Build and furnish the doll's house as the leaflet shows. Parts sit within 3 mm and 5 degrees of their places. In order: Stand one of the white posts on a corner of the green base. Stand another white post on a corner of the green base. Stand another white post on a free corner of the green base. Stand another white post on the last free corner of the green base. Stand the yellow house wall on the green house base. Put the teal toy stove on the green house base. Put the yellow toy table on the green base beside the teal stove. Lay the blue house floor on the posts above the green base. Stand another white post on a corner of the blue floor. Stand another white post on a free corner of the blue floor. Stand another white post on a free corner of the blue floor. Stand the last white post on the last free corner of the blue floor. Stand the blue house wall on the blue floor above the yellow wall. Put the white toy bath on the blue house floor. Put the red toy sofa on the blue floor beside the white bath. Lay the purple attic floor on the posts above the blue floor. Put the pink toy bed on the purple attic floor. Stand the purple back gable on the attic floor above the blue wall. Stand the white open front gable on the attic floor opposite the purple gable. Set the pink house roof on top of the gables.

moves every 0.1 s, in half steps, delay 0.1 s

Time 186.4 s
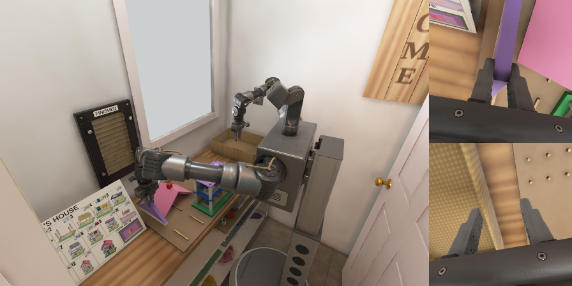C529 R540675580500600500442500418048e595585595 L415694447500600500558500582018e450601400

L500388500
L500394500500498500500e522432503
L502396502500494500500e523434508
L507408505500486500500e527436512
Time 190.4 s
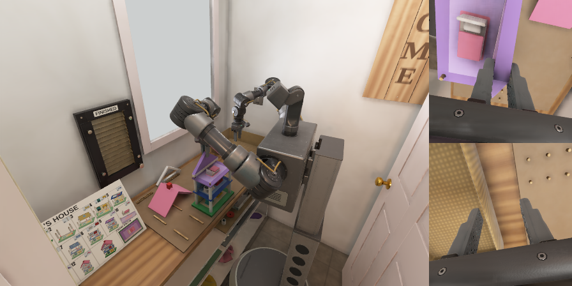C529 R540675580500600500442500418048e596585595 L486656494500600501419499559018e473570435

L500510500
L500510500
L500508500
hold
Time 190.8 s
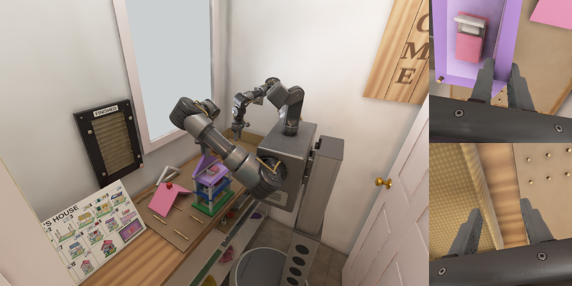C529 R540675580500600500442500418048e596585595 L486658494500600501419499559018e473571435

hold
hold
L502500498
L500502500500500500511
L500502500
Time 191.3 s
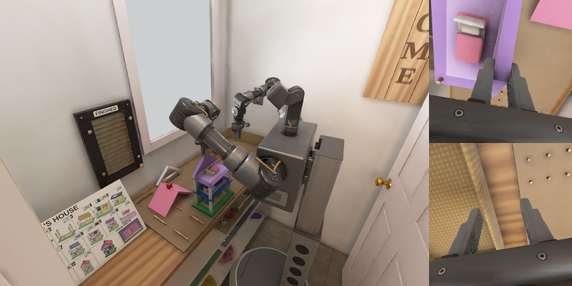C529 R540675580500600500442500418048e596585595 L486659494500600501419499559018e472572436

hold
hold
R498502500500498500503 L500498500
R487506504500490500500 L500484498
R474512508502480498505 L499464496
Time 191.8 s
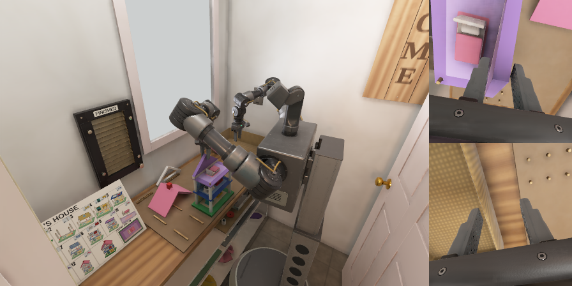C529 R540675580500600500443500418049e595586595 L486659494500600501419499559029e472572436

R460518512502472498500 L489446478500500500503
R451524515504466499500 L476442456500500500507
R447524516504464501500 L462470428
R447524516504462499505e449520492 L453500408498500500505e469496412
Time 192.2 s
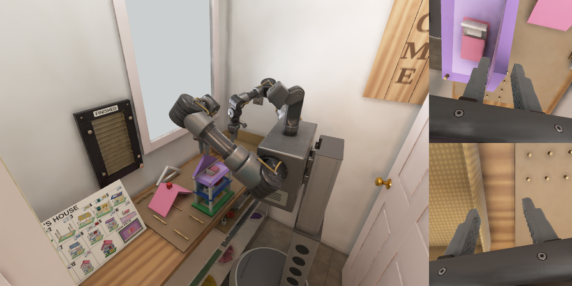C529 R531680583501600502462502408054e584587594 L483648489500600501419499559036e472566425

R447524514504462499500e451522493 L448522399e465508408
R445526516504462501500 L448526399e466514402
R447526518504464501500 L448528399500500500500e470520401
R449524517506464501500e455520489 L450526402e484510405
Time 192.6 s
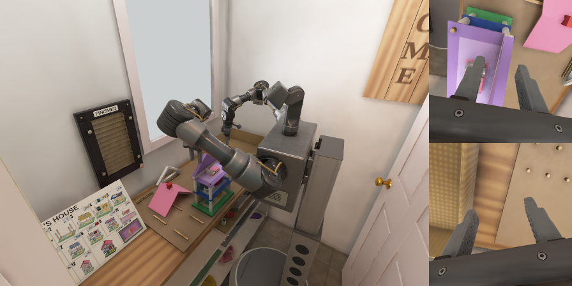C529 R521684586501600505485505401059e576590592 L474652471500600500419500559040e466567410

R449524517506462501500e459530492 L451526398e494504404
R449524517504462501503 L450526400e495510408
R449524519504464503500 L450526402e495522408
R447524516504464503500e462524486 L450526404
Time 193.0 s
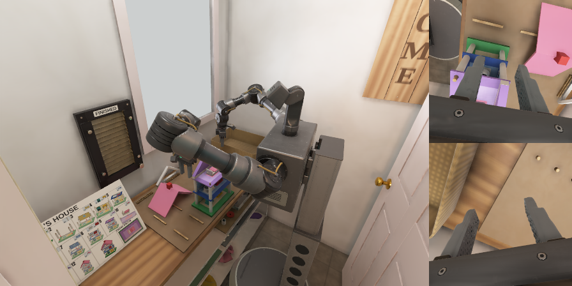C529 R509690590499600508515508401061e565596589 L462658447500600501419499559040e463571385

R445524516504462503500e462532486 L450526402
R447524516504464503500e462528484 L452530404
R456520514504470503500e470520485 L458544417
R464516513504474503500e475518488 L466558432
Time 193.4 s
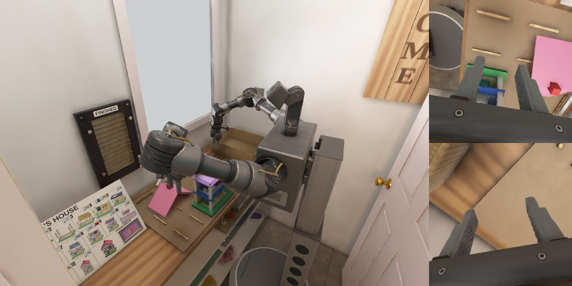C529 R498695594496599509540510409062e557602586 L451664427500600501419500559040e463579368

R481510507e489514494 L482558461e488548472
Re496506499 L492544485e487538490
L498524498
hold
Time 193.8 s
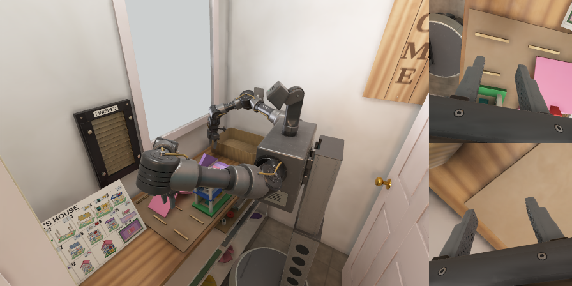C529 R494697595494599510548512413062e555603585 L447675420500600500419500559040e461586364

R502500500
R500500500500498500500
hold
hold
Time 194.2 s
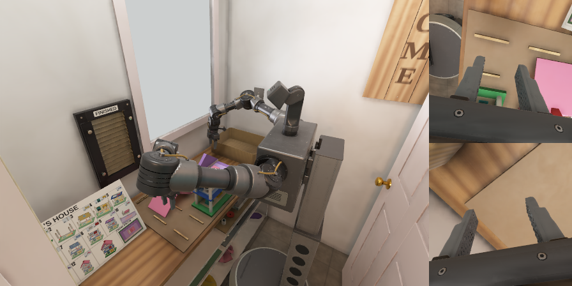C529 R495697595494599510548512413062e555603585 L447675420500600500419500559040e461586364

hold
B500500504
B500500515
L500500500 B500500531
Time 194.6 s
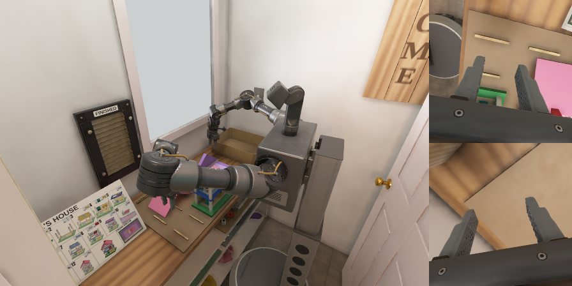C529 R492697594494599510550512414062e553603584 L448675418500600500418500558040e462586362

R497498495 L501500496 B500500546
B500500558
R497498493 L499500494 B500500566
L501500496 B500500570
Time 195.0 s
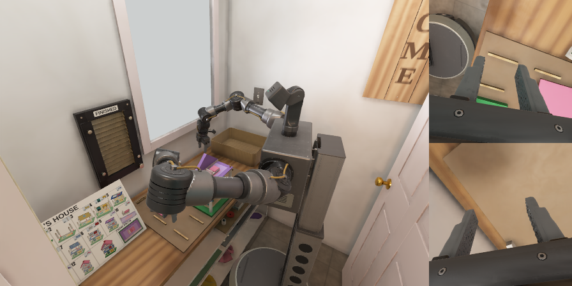C529 R469697575492599509563512423062e530603576 L454675395500600500410500544040e477586342

B500500570
B500500564
B500500556
B500500545
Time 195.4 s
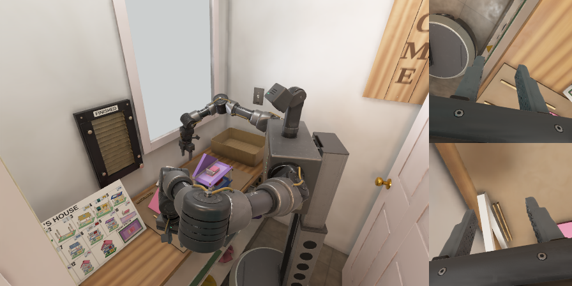C529 R445697548491599507577512437062e505604561 L466675368500600500403499525040e500587321

R501500504 B500500531
L499498504 B500500516
R503500507 L497498506
hold
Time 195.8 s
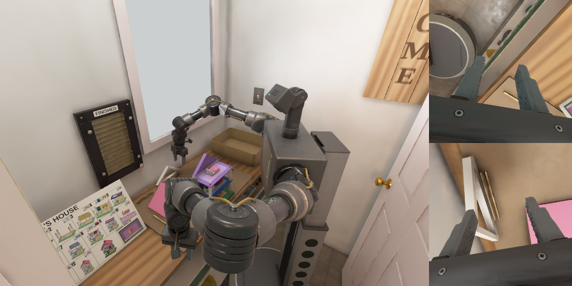C529 R439697540490599507580512442062e498603556 L471675361499600500402499519040e507586316

L499500504
hold
hold
hold
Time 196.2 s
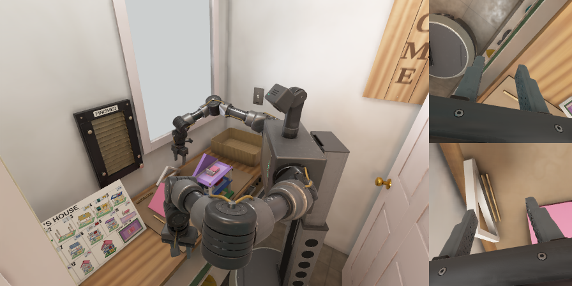C529 R440697540490599507580512442062e499603557 L470675362500600500402500519040e506586316

hold
hold
R488500498
R474498496
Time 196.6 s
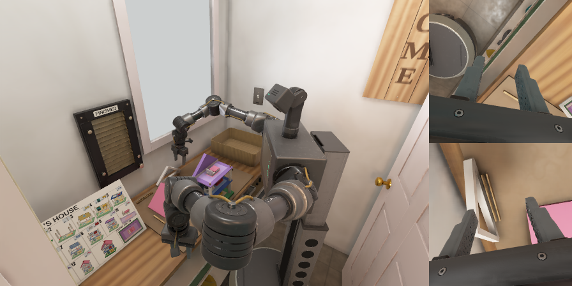C529 R439697540490599507580512442062e499603557 L470675362500600500402500519040e506586316

R455496493
R439496491
R430496492e463532426
R433498490e463542420
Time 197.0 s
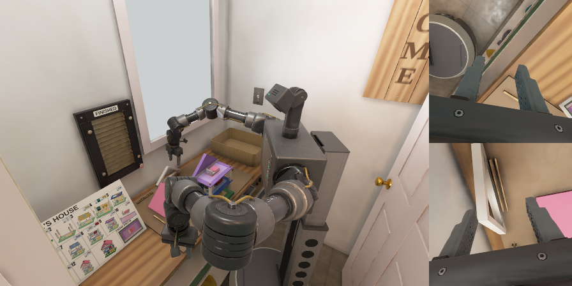C529 R429696539491599507580511442062e494606548 L470675362500600500402499519040e506586316

R451502493e472534429
R468504495
R484504500
hold
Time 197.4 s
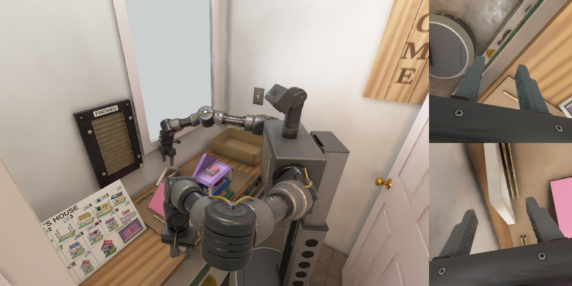C529 R420697537491599507580511442062e487613532 L470675362500600500402500519040e506586316

hold
hold
hold
R500514500
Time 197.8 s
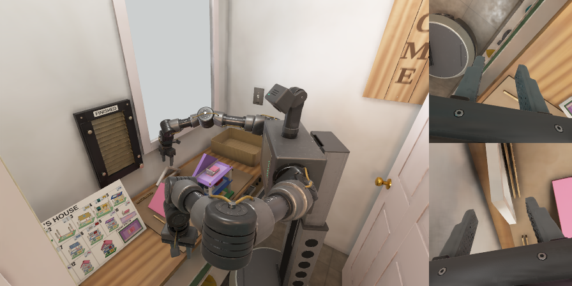C529 R420697538490599507580512442062e487613532 L470675362500600500402500519040e506586316

R502532500
R504552501
R502558500
R500548500
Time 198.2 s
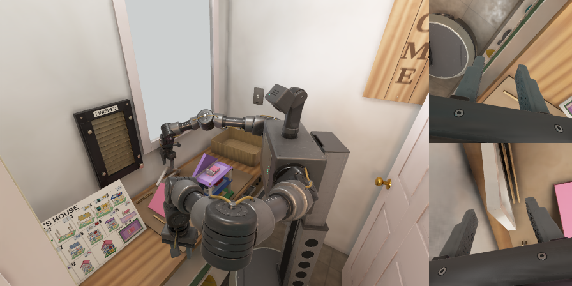C529 R420706538491599507580511442062e487619532 L470675362500600500402500519040e506587316

R500532500
R500514500
hold
hold
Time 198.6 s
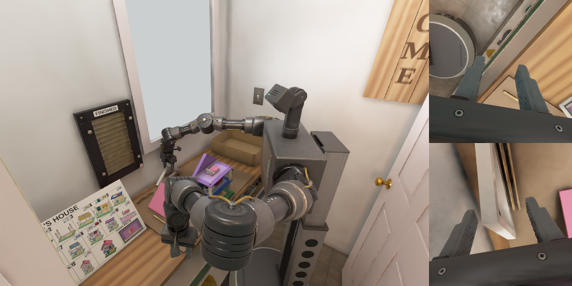C529 R420710537490599507580512442062e487623531 L470675362500600500402500519040e506587316

R502500500500500500460
R500500500500500500460
R500500502500500500460
R500500500500500500460
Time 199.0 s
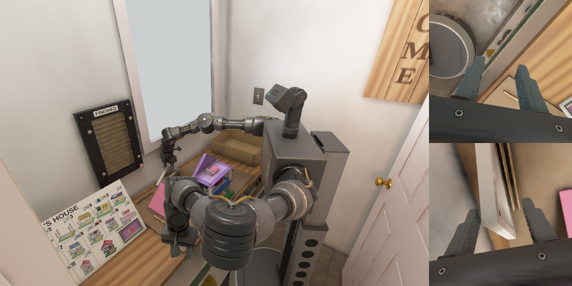C529 R420710538490599507580512442039e487623531 L470675362500600500402500519040e506587316

R502500500500500500469
hold
hold
hold
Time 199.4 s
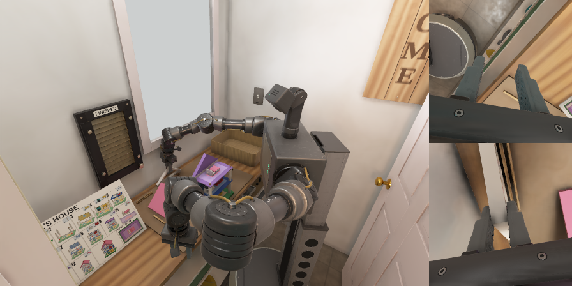C529 R420711537490599507580512442017e487623532 L470675362500600500402500519040e506587316

R500496500
R500482500
R500462500
R500432500
R500408500
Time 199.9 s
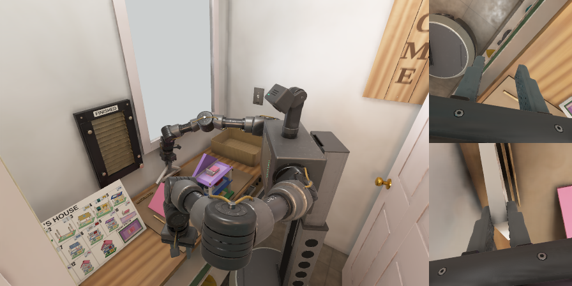C529 R420703538490599507580512442017e487617533 L470675362500600500402500519040e506587316

R500390498
R502384498
R505382497
R509386495
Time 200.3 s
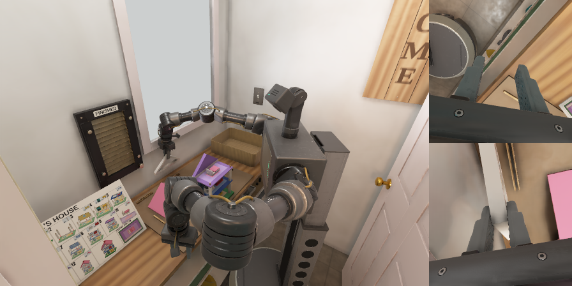C529 R420680537490599507580512442017e489602533 L470675362500600500402500519040e506587316

R522390487498500498500
R538396475
R558408462498500498500e541414534
R574426452498500498500e550412542
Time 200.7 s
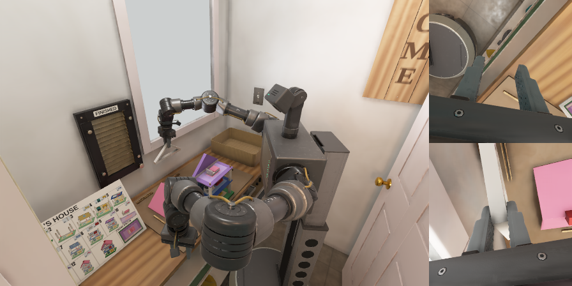C529 R425661534491599506580511442017e493590533 L470675362500600500402500519040e506587316

R585440446497500495500e555418541
R590448441e554428534
R592454439497500495500e553434526
R592456439e550438516
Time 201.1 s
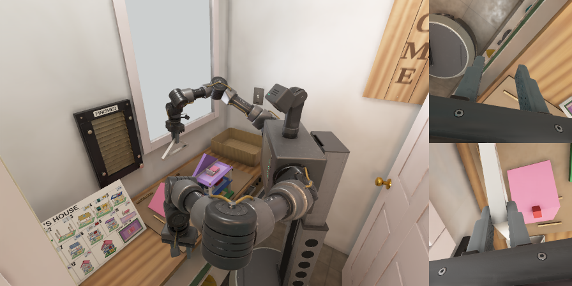C529 R445647521493600505581509442017e506570543 L470675362500600500402500519040e506586316

R592454439497500495500e547444511
R592452439e548444503
R590454439497500495500e547450499
R592454439497500495500e545458499
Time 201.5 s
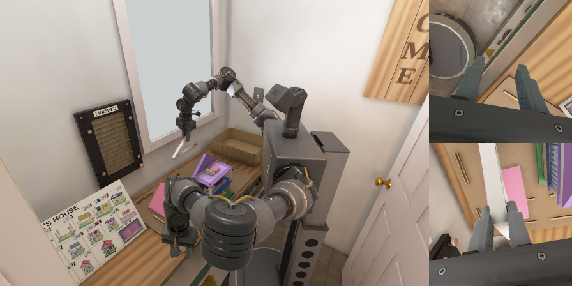C529 R461639510494600504581507441017e514561544 L470675362500600500402500519040e506586316

R590454439497500495500e538466500
R590452439e544458492
R590454439497500495500e549452485
R592454439e547456485
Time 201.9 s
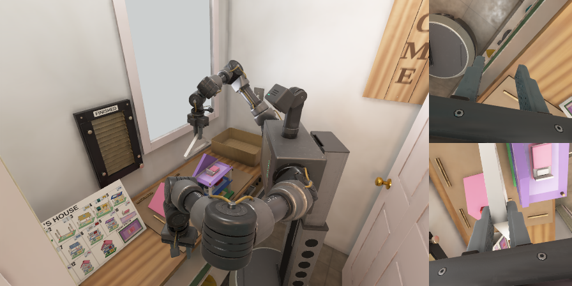C529 R481628496496600502581504441017e526550543 L470675362500600500402500519040e506586316

R594456437497500495500e540468488
R592466439e528480490
R586498442497500495500e501498496
R574536448497500495500
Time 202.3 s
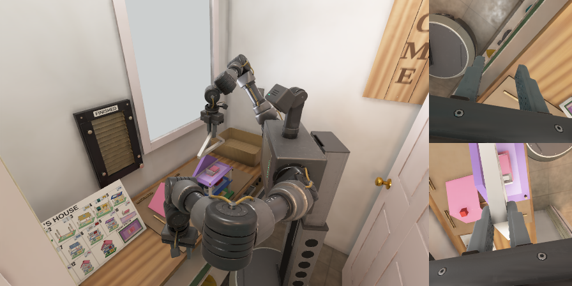C529 R498621485497600501581503441017e532545541 L471675362500600500402500519040e506587316

R547576467
R523602483
R505612493
R500604498e439548487
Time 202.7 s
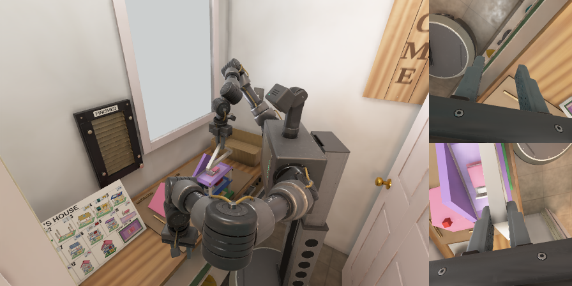C529 R506641479499600500581500441017e520553540 L470675362500600500402500519040e506586316

R500580498e455536487
R502554498
R504526499500500500500
hold
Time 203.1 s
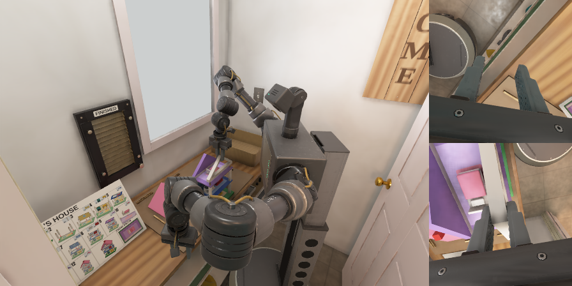C529 R506653479500600499581500441017e514558538 L470675362500600500402500519040e506586316

hold
hold
R500502502
R502506502
R504510503
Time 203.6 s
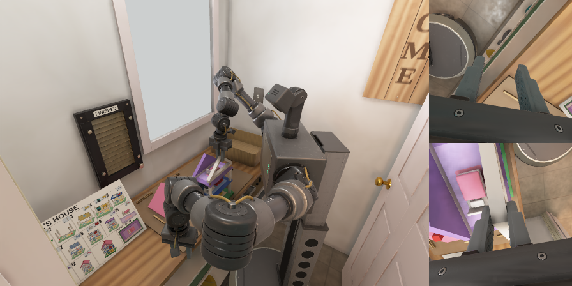C529 R507654479500600499581500441017e513559538 L470675362500600500402500519040e506586316

R504510503
R502510500
R500510500
R500510500502500498500
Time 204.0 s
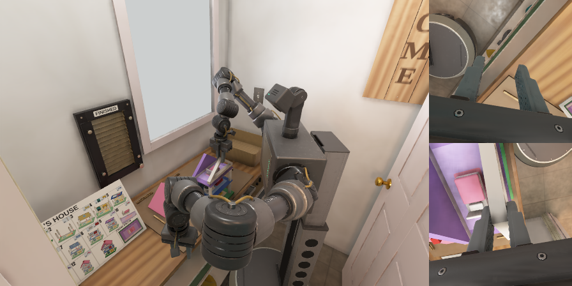C529 R507656479500600499581500441017e512560537 L470675362500600500402500519040e506586316

R500510500
R500510500500500500500
R500510500
R500508500
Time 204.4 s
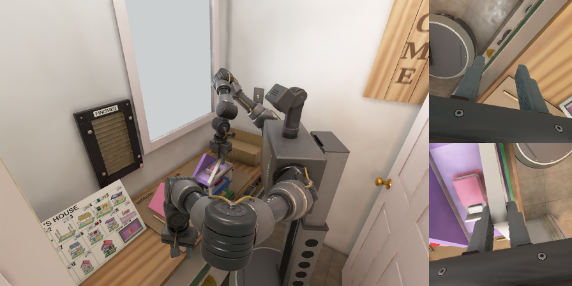C529 R507658479500600500581500441017e510562536 L470675362500600500402500519040e506586316

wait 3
R500502500
R500504502500500500511
hold
hold
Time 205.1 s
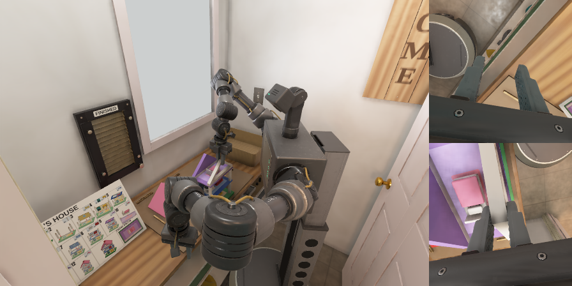C529 R507659479500600500581500441017e510562536 L471675362500600500402499519040e506586316

hold
R500498500
R502484498
R500466500
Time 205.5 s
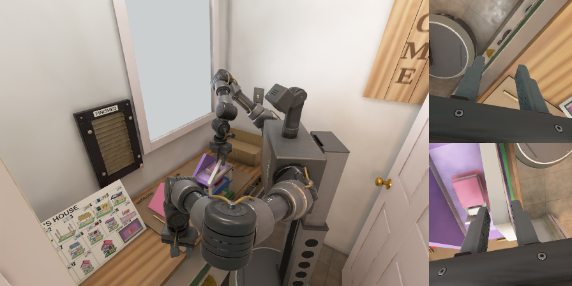C529 R507659480500600500581500441028e510562536 L470675362500600500402500519040e506586316

R492442501
R477428503500500500505
R447450504e522480503
R416486508500500500510e495502491
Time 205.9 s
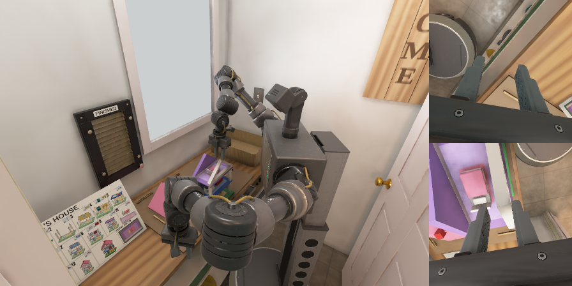C529 R504647480500600500581500441033e516557539 L471675362500600500402499519040e506586316

R398518507
R396536509500498500503
R398546509
R402546510
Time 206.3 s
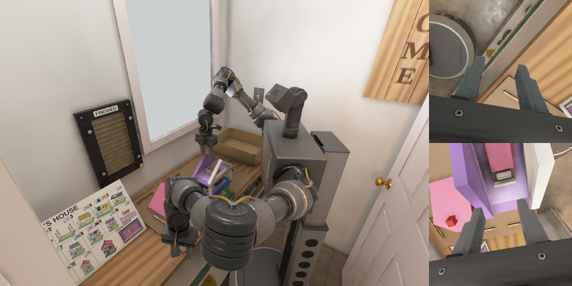C529 R486650481501600500581499442041e511561537 L470675362500600500402500519040e506586316

R404544508
R402544508502498502500e463536460
R400546507e464538454
R400548507e463544452
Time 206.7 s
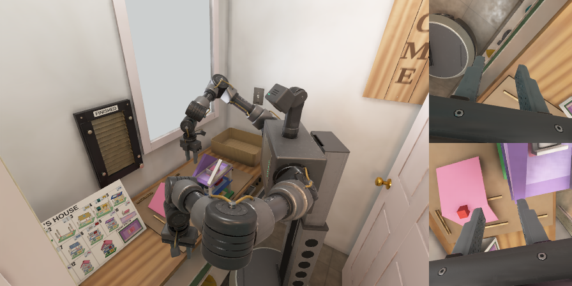C529 R463660483501600500582499443041e501571528 L471675362499600500402499519040e506586316

R400548507e463548450
R402548508500498502500
R410556507
R420570506e461584452
